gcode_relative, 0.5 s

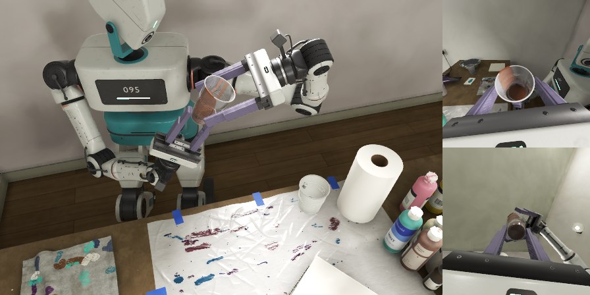R 369 217 1095, 4 50 87, -1 87 -50, 50. L 373 233 1142, 14 -92 -36, -96 -22 17, 93. Camera 978 268 1652, -68 0 -74, 1 100 -1

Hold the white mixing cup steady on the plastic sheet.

T1 G91 G1 X0.0 Y0.0 Z0.0 A0.0 B0.0 C0.0 S49.1
T2 G91 G1 X-12.8 Y83.3 Z23.5 A0.4 B0.2 C1.3 S93.3
